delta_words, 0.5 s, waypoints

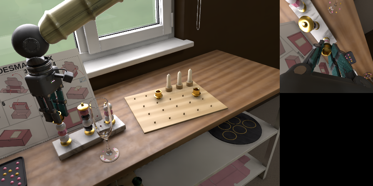R -292 376 542, 0 100 0, -31 0 -95, 24. Camera 1286, -4 51 86, 100 8 0

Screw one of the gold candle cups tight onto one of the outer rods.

R up 1 near 1 cw 60 close 13
